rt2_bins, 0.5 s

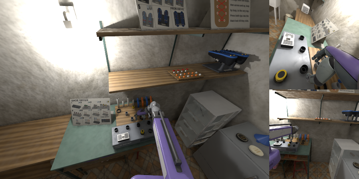R 559 142 166, -12 5 -99, 32 95 1, 49, tips 15 16 122, 24 79 123, 7 79 123, -8 31 78, -18 32 71. Base. Camera 43 174 922, 80 2 -60, 3 -100 0

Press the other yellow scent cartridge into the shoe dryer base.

0 168 140 118 125 124 57 123 128 128 128 128 128 128 128 128 128 128 128 128 128 128 128 128 128 128
